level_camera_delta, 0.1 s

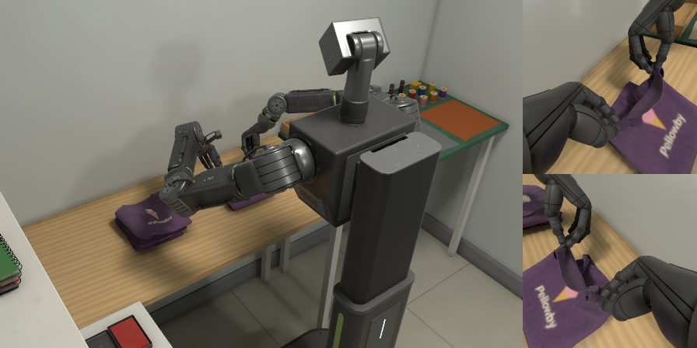R 1 1074 1574, 3 87 -49, -90 24 36, 0, tips 12 34 103, 17 47 105, 3 47 105, -11 42 102, -23 44 92. L -104 1074 1497, 47 87 -17, 8 -23 -97, 0, tips 13 -35 103, 18 -47 105, 4 -48 104, -11 -43 103, -23 -44 92. Base. Camera 1181, 2 59 81, 100 -3 0

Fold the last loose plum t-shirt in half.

R485525520491500493499t502517493i500490496m500495498r500500500l500500500 L485524521490500494500t501485493i499511496m500504498r500500500 B500500500
